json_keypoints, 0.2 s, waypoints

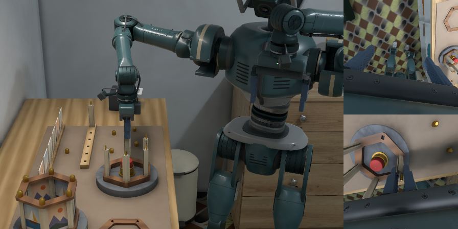R 287 -406 149, 0 0 -100, -91 -42 0, 14. L 486 113 439, 0 0 -100, 0 -100 0, 110. Base. Camera 1663 298 934, -84 -33 -42, -38 93 2
{"right": {"points": [286.4, -406.4, 269.0, 301.8, -399.1, 149.1, 271.3, -413.4, 149.0]}, "left": {"points": [486.2, 113.0, 559.1, 486.4, 47.9, 439.2, 486.3, 177.9, 439.1]}, "base": [0.0, 0.0, 0.000]}

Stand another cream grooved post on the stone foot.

{"right": {"points": [286.4, -406.4, 265.0, 300.1, -399.9, 145.1, 273.0, -412.6, 145.0]}, "base": [0.1, 0.1, 0.000]}
